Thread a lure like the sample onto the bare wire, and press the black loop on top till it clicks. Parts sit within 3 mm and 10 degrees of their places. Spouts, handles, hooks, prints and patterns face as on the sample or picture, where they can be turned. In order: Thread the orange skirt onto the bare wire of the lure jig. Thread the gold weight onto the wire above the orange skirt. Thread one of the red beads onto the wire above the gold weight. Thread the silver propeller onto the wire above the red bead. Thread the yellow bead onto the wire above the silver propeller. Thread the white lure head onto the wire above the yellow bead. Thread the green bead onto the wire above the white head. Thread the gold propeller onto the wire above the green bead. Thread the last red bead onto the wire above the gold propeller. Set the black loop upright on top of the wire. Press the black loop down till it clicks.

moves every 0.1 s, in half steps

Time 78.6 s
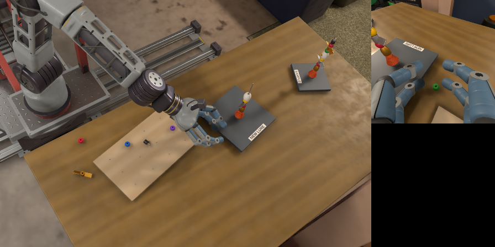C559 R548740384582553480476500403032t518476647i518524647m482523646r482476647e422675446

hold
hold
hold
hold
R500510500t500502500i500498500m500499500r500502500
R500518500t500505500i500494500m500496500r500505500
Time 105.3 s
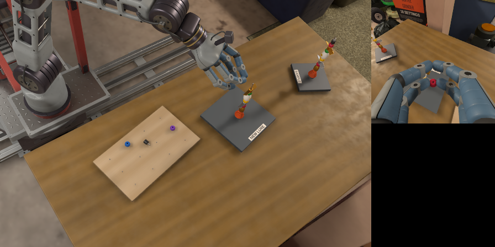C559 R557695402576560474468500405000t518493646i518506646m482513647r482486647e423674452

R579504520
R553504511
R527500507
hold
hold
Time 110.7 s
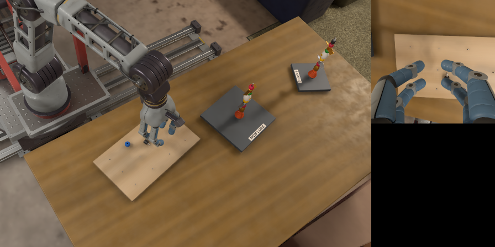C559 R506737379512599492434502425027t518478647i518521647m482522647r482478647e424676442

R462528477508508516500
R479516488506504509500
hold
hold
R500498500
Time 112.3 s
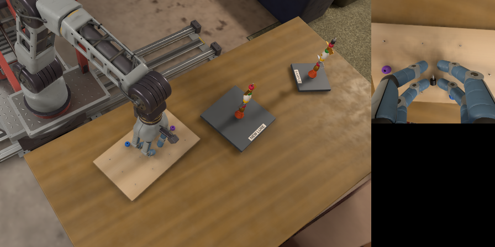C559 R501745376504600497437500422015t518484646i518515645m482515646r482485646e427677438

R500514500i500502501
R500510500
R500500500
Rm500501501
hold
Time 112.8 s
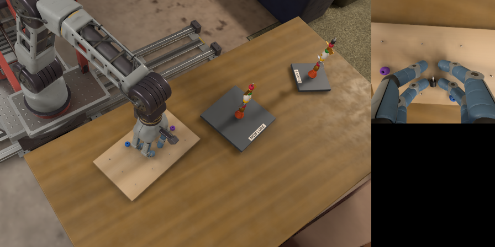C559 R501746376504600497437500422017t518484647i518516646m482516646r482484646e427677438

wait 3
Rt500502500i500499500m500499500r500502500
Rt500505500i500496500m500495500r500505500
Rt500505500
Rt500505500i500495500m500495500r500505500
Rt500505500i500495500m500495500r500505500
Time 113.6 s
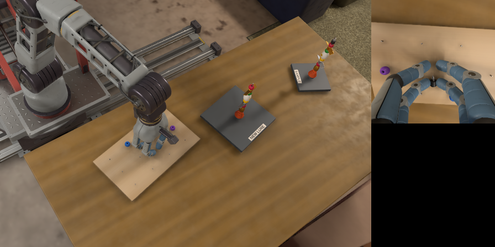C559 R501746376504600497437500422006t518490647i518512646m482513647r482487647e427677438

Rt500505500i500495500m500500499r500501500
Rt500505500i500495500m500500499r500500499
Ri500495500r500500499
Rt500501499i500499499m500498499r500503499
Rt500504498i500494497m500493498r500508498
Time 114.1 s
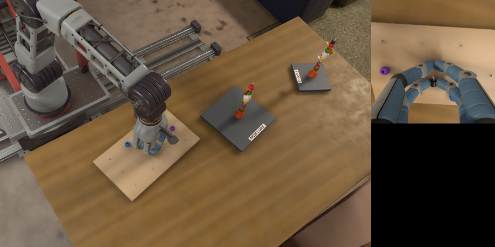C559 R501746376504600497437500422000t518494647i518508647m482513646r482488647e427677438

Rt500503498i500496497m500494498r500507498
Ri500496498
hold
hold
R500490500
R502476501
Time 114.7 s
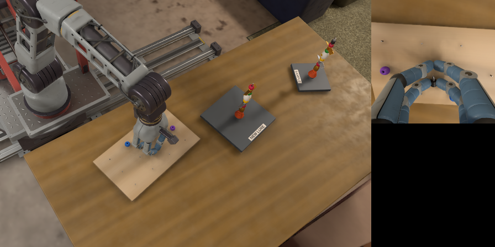C559 R501746376504600497437500423000t518495646i518507646m482512646r482489647e427677438

R508452503500494493500
R518432506500488483500
R532418511501480468500
R547414517503472455500
R553412519505466449500
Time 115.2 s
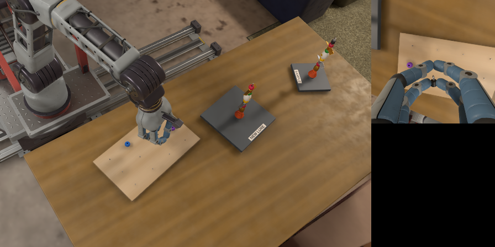C559 R508729378523597499448512415000t518495646i518507646m482512646r482489647e423676441

R554412517504464446500
R554414517504466446500
R554416517504466446500
R554420517504466446500
R553426516504464446500
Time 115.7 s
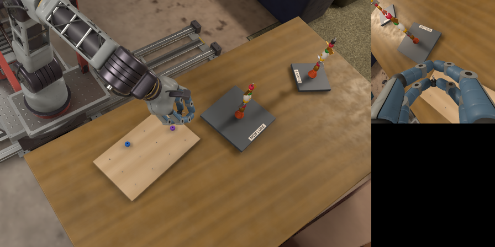C559 R521709382558580513482528406000t518495646i518507646m482512646r482489647e420675441

R553438516504466446500
R554450514506466447500
R554468514506466447500i500497499
R555482513504464446500
R552496513504464446500t500502499
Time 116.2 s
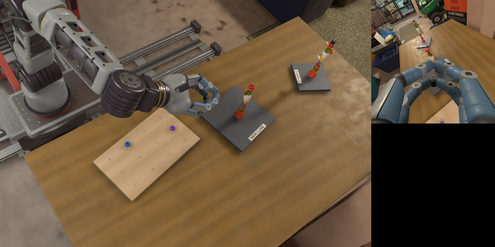C559 R537695387581544539528528408000t518495646i518508646m482512646r482489647e424678434

R553504511506466447500
R555508513506466447500
R555510513503466448500
R551512512504468451500
R545510510503472458500t500503499i500496499
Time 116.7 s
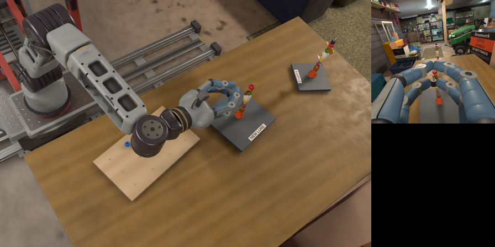C559 R550695391577507563563509423000t518494646i518508646m482512646r482489647e438686421

R533508506504480471500
R521504505502488480500
Ri500496498
hold
R500498500500498500500t500502499
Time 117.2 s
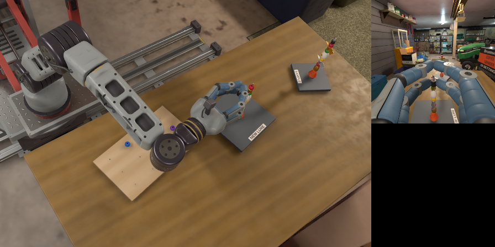C559 R555696392571495571571500429000t518495646i518507646m482512646r482489647e445692415

hold
hold
R499500502i500497499
hold
R502500504
R509500509
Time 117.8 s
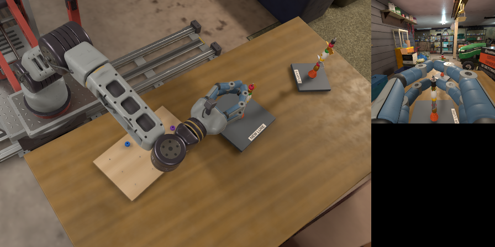C559 R555696392570495571571500430000t518494646i518508646m482512646r482489647e445693415

R518502520
R531504532
R538504543
R542504548
R535504540
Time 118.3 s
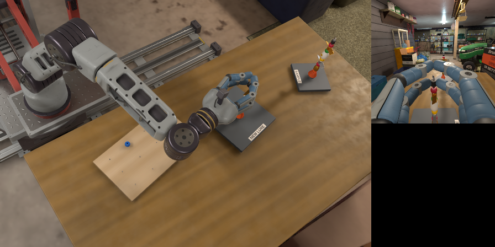C559 R564697401570495571571500430000t518494646i518508646m482512646r482489647e448693418

R526504529
R514502515t500503499i500496499
hold
R502500501i500496498
hold
Rt500502499
hold
Ri500497499
R500504500
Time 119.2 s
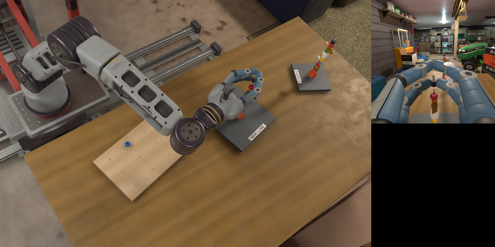C559 R566697404570495571571500430000t518494646i518507646m482512646r482489647e450693420

R501508498
R501510498
R501512498
R500510500
R500510500
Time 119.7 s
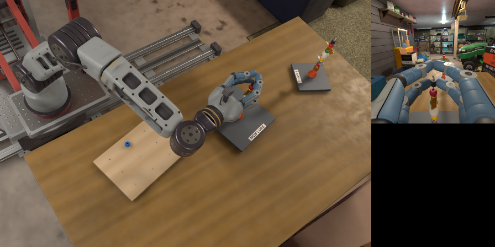C559 R567700404570495571571500430000t518494646i518508646m482512646r482489647e451693419

R499508502
R502508501i500496498
hold
R500502500
Rt500503499
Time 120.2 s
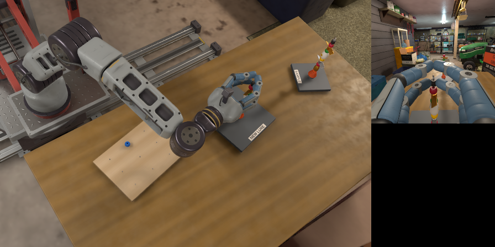C559 R567701404570495571571500430000t518494646i518507646m482512646r482489646e451693419

hold
hold
Rt500502499i500497499
Rt500501499i500498499m500497499r500504498
Rt500495500i500503500m500501500r500500499
Rt500489500i500509500m500505500r500495500
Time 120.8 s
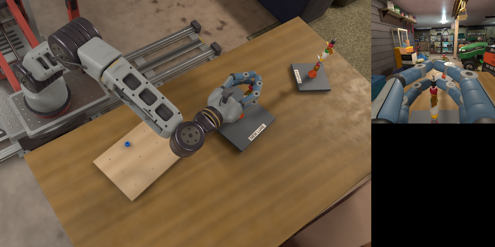C559 R567701404570495571571500430001t518492646i518509646m482513646r482488646e451693419

Rt500489500i500510500m500506500r500493500
Ri500508501
hold
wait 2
R502496501
R502490501
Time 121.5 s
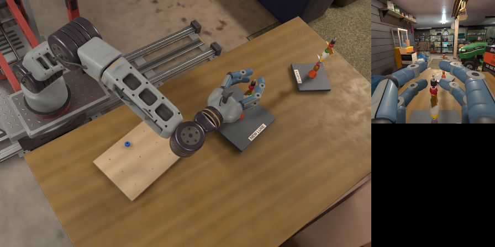C559 R567701404570495571571500430020t518482646i518518647m482518646r482482646e451693419

R502484501
R502482501
R502486501
R502492501
hold
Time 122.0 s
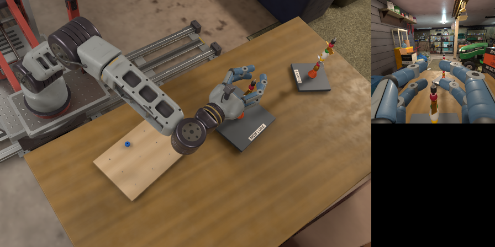C559 R567697404570495571571500430020t518482646i518518647m482518646r482482646e451693420

hold
hold
Rt500503500i500496500m500498500r500503500
Rt500504500i500495500m500496500r500504500
Rt500504500i500495499r500504500
Rt500504500i500494499m500496500r500504500
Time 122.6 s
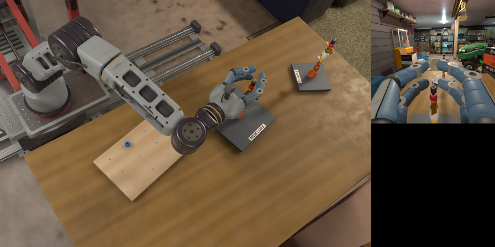C559 R567697404570495571571500430011t518487646i518513646m482515646r482485646e451693420

Rt500504500i500495500m500496500r500504500
Rt500504500m500496500r500504500
Rt500504500i500496500m500496500r500505500
Rt500504500i500495500m500496500r500505500
Rt500504500i500495500m500496500r500505500
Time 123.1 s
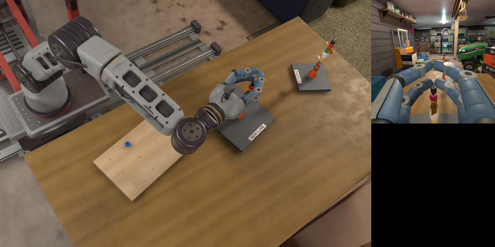C559 R567697404570495571571500430000t518493646i518507647m482509646r482492647e451693420

Rt500504500m500496500r500505500
Rt500503500m500498500r500501500
Rt500503498i500494497m500496498r500505497
Rm500495498r500505497
Rt500504498i500492497m500494498r500507498
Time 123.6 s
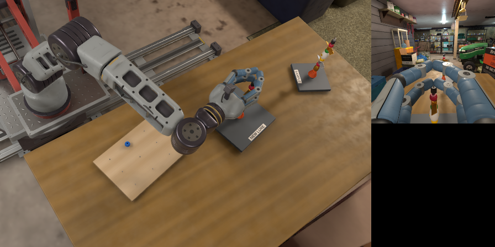C559 R567697404570495571571500430000t518493646i518506647m482508646r482493646e451693420

Rr500506498
hold
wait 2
R500502500i500494497
R500506500
R500512500t500504498
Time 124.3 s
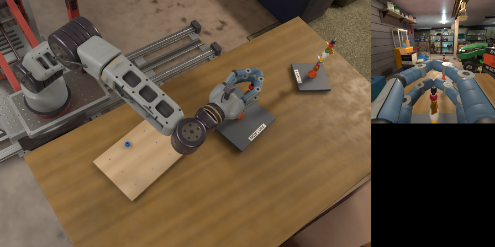C559 R567697404570495571571500430000t518493647i518506647m482508647r482494647e451693420

R500514500
R500516500
R501518498
R501518498t500503498i500495497
hold
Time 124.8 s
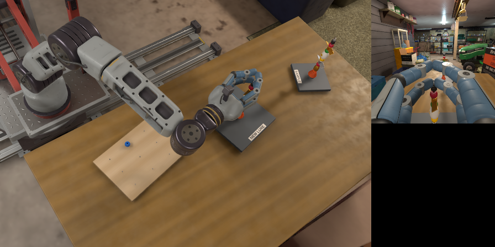C559 R567699404570494571571499430000t518493646i518506647m482508647r482493647e451693420

Ri500495498
R503516500
hold
Rt500503499i500495498
R503510500
R503504500
R501498498
R501494498
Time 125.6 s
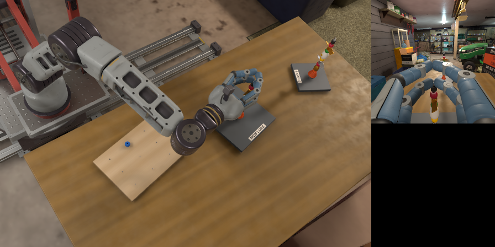C559 R567699404570494571571500430000t518493646i518506647m482508647r482493647e451693420

Ri500496498
hold
Rt500502499
hold
hold
R500500500
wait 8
Rt500496500i500504500m500501499r500499499
Rt500486500i500515501m500511500r500489500
Rt500481500i500521501m500517500r500483500
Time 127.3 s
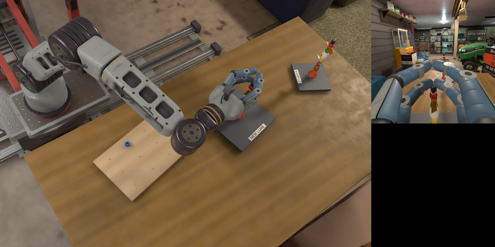C559 R567698404570495571571500430006t518488646i518510646m482510646r482491646e451693420

Rr500484500
Rt500493500
Ri500503499r500496500
hold
R498498499t500501500
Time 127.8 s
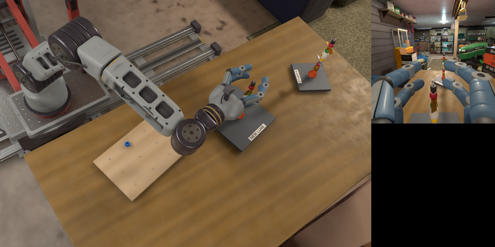C559 R567698404570495571571500430037t518473646i518526647m482525647r482475647e451693420

R495490494
R485478484i500499500
R467468467t500501500
R452462450
R446462441
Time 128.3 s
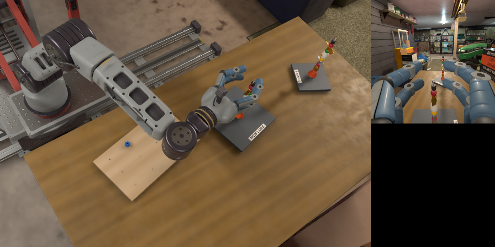C559 R561693398570495571571500430035t518475646i518525646m482525647r482475647e448692418

R448464443
R460472456
R474482474
R488492489
hold
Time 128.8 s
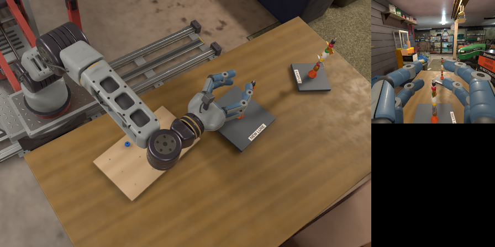C559 R552687389570495571571500430034t518475646i518525646m482525647r482475647e444692414

hold
hold
hold
hold
hold
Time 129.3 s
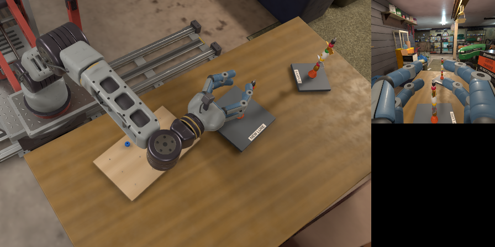C559 R552687389570495571571500430034t518475646i518525646m482525647r482475647e444692414

hold
hold
hold
hold
hold
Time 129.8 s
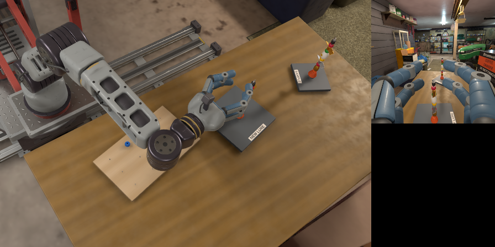C559 R552687389570495571571500430034t518475646i518525646m482525647r482475647e444692414

done
